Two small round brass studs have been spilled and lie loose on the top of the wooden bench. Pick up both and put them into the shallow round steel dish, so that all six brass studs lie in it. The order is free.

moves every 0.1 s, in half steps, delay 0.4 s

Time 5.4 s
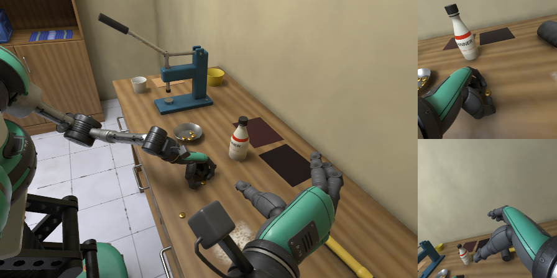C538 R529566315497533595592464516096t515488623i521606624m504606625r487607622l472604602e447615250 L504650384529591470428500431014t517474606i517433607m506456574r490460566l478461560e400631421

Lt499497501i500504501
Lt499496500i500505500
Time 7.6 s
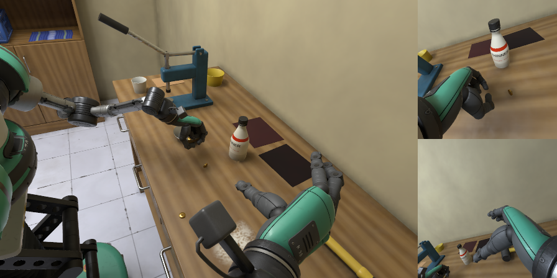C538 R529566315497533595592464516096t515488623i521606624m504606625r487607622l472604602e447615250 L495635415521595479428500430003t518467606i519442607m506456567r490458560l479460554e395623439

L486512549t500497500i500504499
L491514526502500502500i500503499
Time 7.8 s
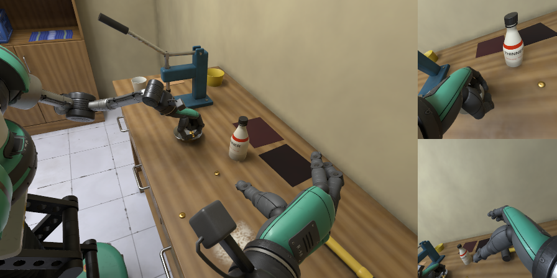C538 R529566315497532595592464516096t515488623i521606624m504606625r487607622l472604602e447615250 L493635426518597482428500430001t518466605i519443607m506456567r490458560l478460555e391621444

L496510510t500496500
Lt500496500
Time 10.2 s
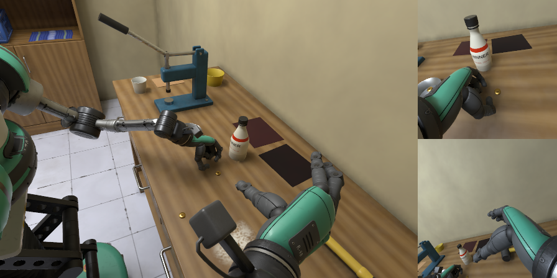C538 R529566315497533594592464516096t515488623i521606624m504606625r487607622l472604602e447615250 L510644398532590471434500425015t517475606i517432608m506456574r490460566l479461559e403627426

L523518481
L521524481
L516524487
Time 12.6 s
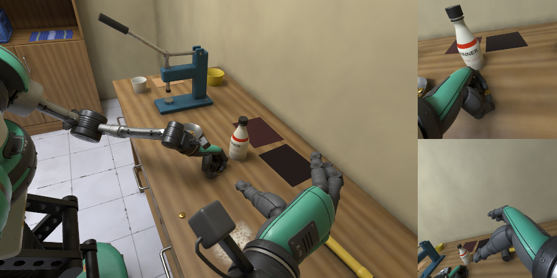C538 R529565315497533595592464516096t515488623i521606624m504606625r487607622l472604602e447615250 L516650394533590471434500425005t518469606i519440608m506456573r490460564l479460558e406626422

L489450518502492504500t499500499i500503498m500500497r500499498l500500498
L479446535504486506500l500499499
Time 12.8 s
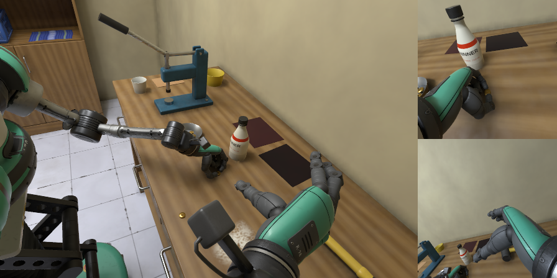C538 R529565315497533595592464516096t515488623i521606624m504606625r487607622l472604602e447615250 L516650394533590471434500425005t518468607i519440608m506456571r490460562l479460556e406626422

L468454555506482508500m500499500r500498500l500499500e501478538
L459470572506478512500m500500501r500499501l500500501e492474556
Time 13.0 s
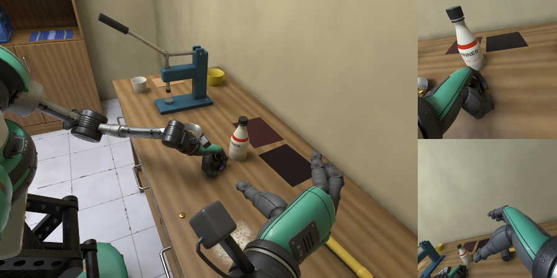C538 R529566315497533594592464516096t515488623i521606624m504606625r487607622l472604602e447615250 L516648394532590471434500425005t518468607i518440608m506456569r490460560l479460555e406626422

L451484584506476512500t500498499e482482553
L449492588504476512500i501503499e475494541
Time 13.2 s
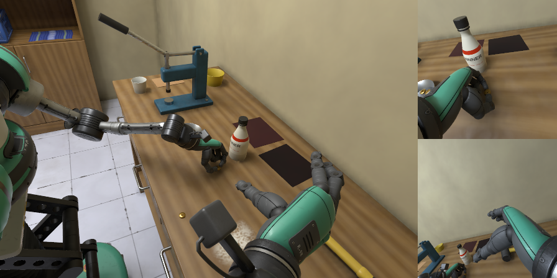C538 R529566315497533594592464516096t515488623i521606624m504606625r487607622l472604602e447615250 L515643396532591473436500423005t518468606i518440608m506456567r490460559l479460553e407625422

L449494590504476512500t500497498i501504498m500500499r499499499l500499499e473496537
L449496588506476512500m500499498r499499498
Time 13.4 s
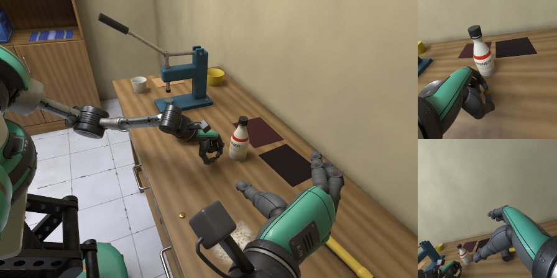C538 R529566315497532595592464516096t515488623i521606624m504606625r487607622l472604602e447615250 L511638401531592477441500419006t518469606i518440608m506456566r490459559l479459553e408623426

L451496586506478512500i501505498m500500497r500499498l500499498
L455498580506480512500m500499498r500499498
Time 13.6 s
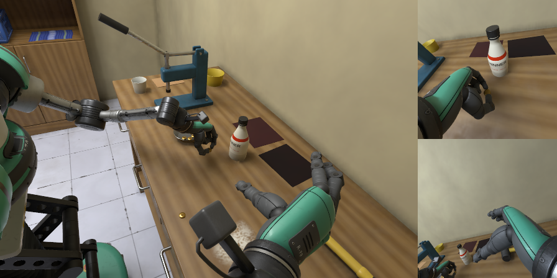C538 R529566315497533595592464516096t515488623i521606624m504606625r487607622l472604602e447615250 L506636410529594481448499415006t518469606i518440608m506456567r490459559l478460554e406621431

L460502569504482510500t500498498
L466506557504488506500t500500499i500503498
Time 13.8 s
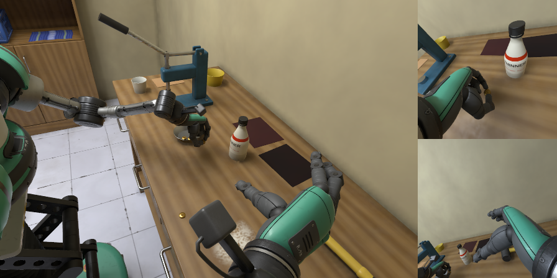C538 R529566316497533595592464516096t515488623i521606624m504606625r487607622l472604602e447615250 L501636420527595485456499410005t518468607i518440608m506456567r490458559l478459554e403621435

L475512539502494504500m500501502r500501502l501501501
L485518525m500501503l501501502
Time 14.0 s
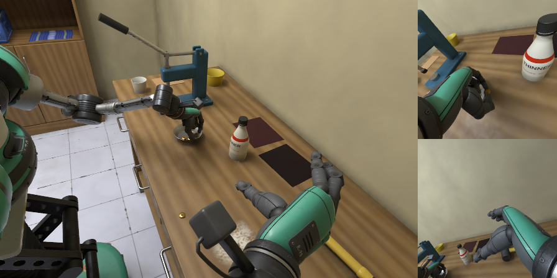C538 R529566315497532595592464516096t515488623i521606624m504606625r487607622l472604602e447615250 L495635429525596489463499407005t518468606i519440608m506456565r490458558l478459553e400620439

L494516512i500502499r500501503
hold
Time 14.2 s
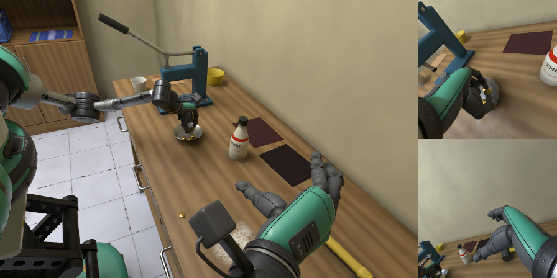C538 R529566315497533595592464516096t515488623i521606624m504606625r487607622l472604602e447615250 L491635437522597493470499405005t518468606i519440608m506455564r490457557l478458552e397620441

hold
hold
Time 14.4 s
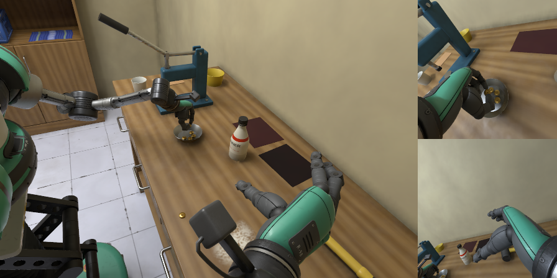C538 R529566316497533595592464516096t515488623i521606624m504606625r487607622l472604602e447615250 L488636441521598494472500404006t518469606i518440608m506455564r490457557l478459552e394620443

L498510498496500502500
L498520498490500502500
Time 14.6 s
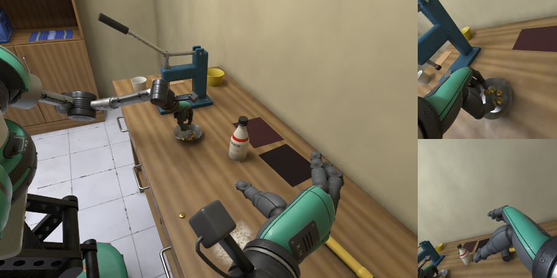C538 R529566316497533594592464516096t515488623i521606624m504606625r487607622l472604602e447615250 L487638443520598494472500404006t518469606i518440608m506456567r490458559l479459554e393621443

L500528498488500502500e496502500
L500528500490500502500
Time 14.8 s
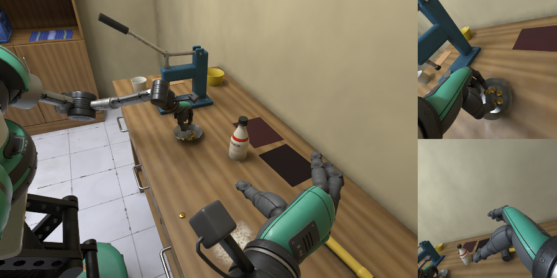C538 R529566315497533594592464516096t515488623i521606624m504606625r487607622l472604602e447615250 L487639443520598494472500404006t518469606i518440608m506456567r490458560l479459554e393621443

L500524500494500502500
L498518500m500500501l500500501
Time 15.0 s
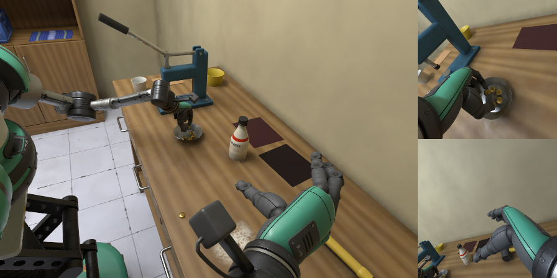C538 R529566315497533594592464516096t515488623i521606624m504606625r487607622l472604602e447615250 L487640443519598492472498404006t518469606i518440608m506456567r490458560l479459554e393621443

L500510498i500501500l500500501
Lt500501500i500499500m500500499l500500499
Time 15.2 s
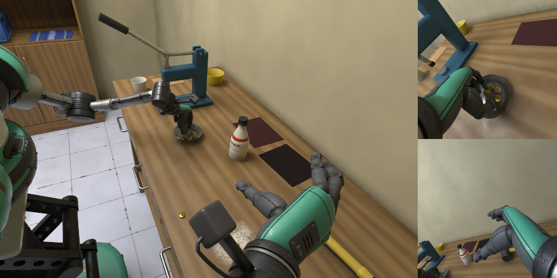C538 R529566315497533594592464516096t515488623i521606624m504606625r487607622l472604602e447615250 L487643442518598488472493404006t518469606i518440608m506456567r490458560l479459554e392622443

Lt500502500i500498500m500500499l500500499
Lt500503500i500498500
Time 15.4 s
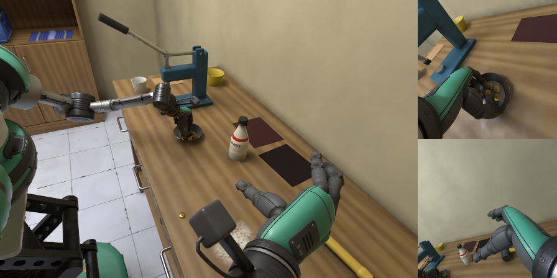C538 R529566316497533594592464516096t515488623i521606624m504606625r487607622l472604602e447615250 L487646442518597486472491404006t518469606i518440608m506456567r490458560l479459554e392622443

Lt500501500i500497500m500500503r500500502l500500502
Lm500500505r500502503l500500503
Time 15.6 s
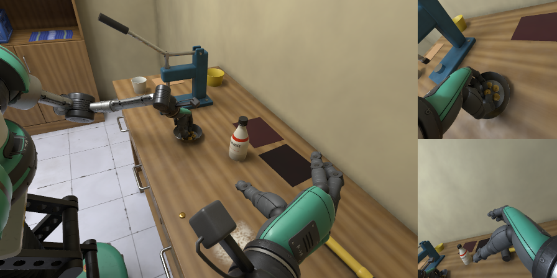C538 R529566315497533594592464516096t515488623i521606624m504606625r487607622l472604602e447615250 L487646442518597486472491404006t518469606i518440608m506456567r490458560l478460555e391622443

Lm500500506r500502503
Lr500501503
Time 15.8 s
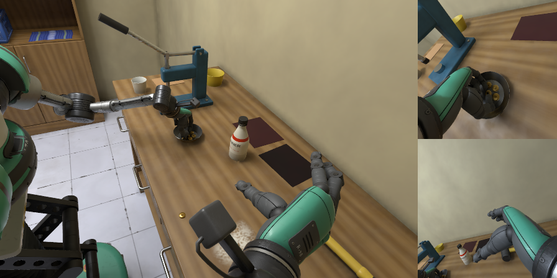C538 R529566315497533594592464516096t515488623i521606624m504606625r487607622l472604602e447615250 L487646442518597486472491404008t518470606i518439608m506456566r490458560l478460554e392622443

Lt499500500m500500503l500500502
Lr500500502
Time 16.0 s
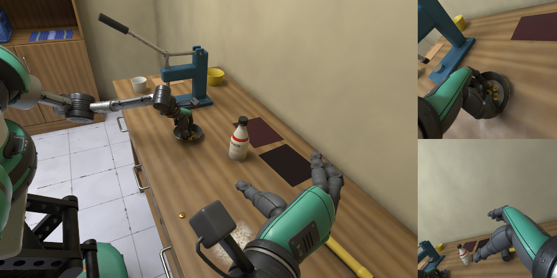C538 R529566315497533594592464516096t515488623i521606624m504606625r487607622l472604602e447615250 L487646442518597486472491404009t518471606i518437608m506456568r490459561l478460555e392622443

L500496500
L500488500
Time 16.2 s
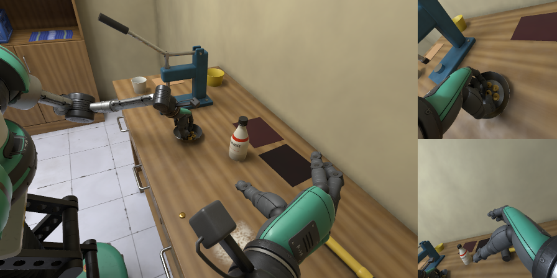C538 R529566315497533594592464516096t515488623i521606624m504606625r487607622l472604602e447615250 L487646442518597486472491404009t518471606i518436608m506456572r490460563l478460557e392622443

L500474500l501501501
L500460500
L500450496t500502500i499497500
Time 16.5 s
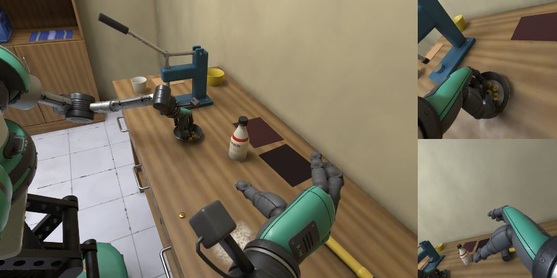C538 R529566315497533594592464516096t515488623i521606624m504606625r487607622l472604602e447615250 L487646442518597486472491404009t517471606i518436608m506456574r490460565l478460558e392622443

L499452478500502500500t500504500i499495500r500499500
L496460454500508498500
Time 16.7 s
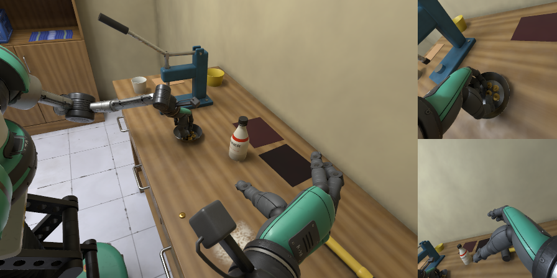C538 R529566315497533594592464516096t515488623i521606624m504606625r487607622l472604602e447615250 L487646442518597486472491404009t517471606i518436608m506456574r490460566l478460558e392622443

L497476426498516494500
L497492406498524492500
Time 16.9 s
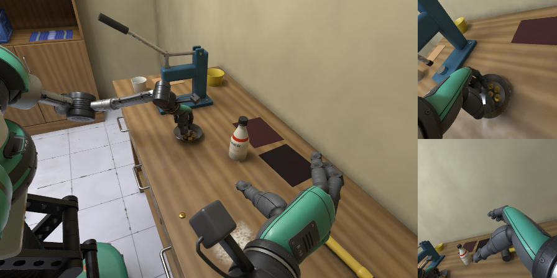C538 R529566316497533594592464516096t515488623i521606624m504606625r487607622l472604602e447615250 L487642442518597486472491404009t517471606i518436608m506456574r490460566l478460559e393621443

L494502394498530492500e497516484
L494506390498532492500e497514484
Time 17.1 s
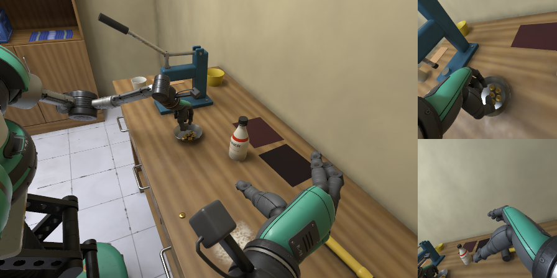C538 R529566316497533594592464516096t515488623i521606624m504606625r487607622l472604602e447615250 L487636440518597486472491404013t517473606i517433608m506456574r490460566l479461559e395620443

L496510390496532490500e499518478
L496508390496530490500e503518474
